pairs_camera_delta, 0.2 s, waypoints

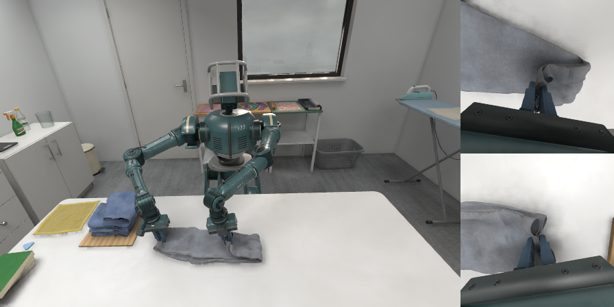R -299 376 1001, 17 87 46, -98 15 9, 12. L -8 350 918, 24 86 46, 97 -21 -12, 10. Base. Camera 803, -4 -89 -46

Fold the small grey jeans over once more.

R: position x=+1 y=+3 z=+3 rotation rx=+0.3 ry=-0.1 rz=+0.0 grip=-3 | L: position x=-5 y=+10 z=+4 rotation rx=+0.2 ry=-0.7 rz=+1.3 grip=+36 | base forward=+0 left=+0 turn_left=+0.0
